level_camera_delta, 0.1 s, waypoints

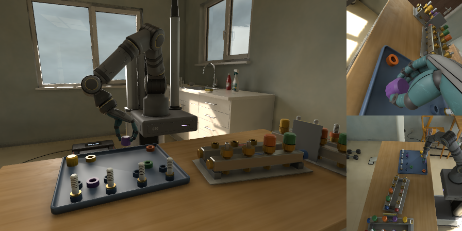R -171 238 710, 0 100 0, 100 0 0, 27, tips 13 18 104, 20 57 105, 5 59 105. Base. Camera 307, 0 21 98, 100 0 0

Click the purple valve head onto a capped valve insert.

R588461469500500500485t501516495i499491498m500491497 B500500500
